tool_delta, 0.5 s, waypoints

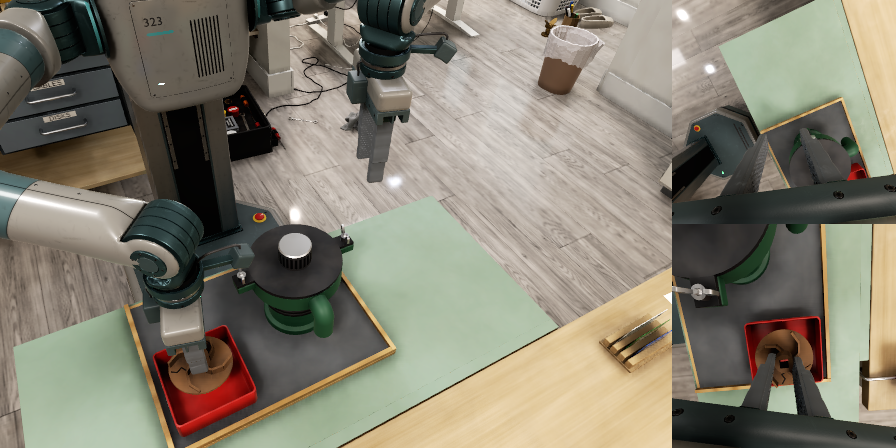R -173 681 380, 0 100 1, 26 1 -97, 27. L 80 509 635, -1 100 0, 24 0 -97, 50. Base. Camera 781, 4 72 70, 100 -5 0

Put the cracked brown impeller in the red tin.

R502501520499500499490 L499500500500500500500 B500500500
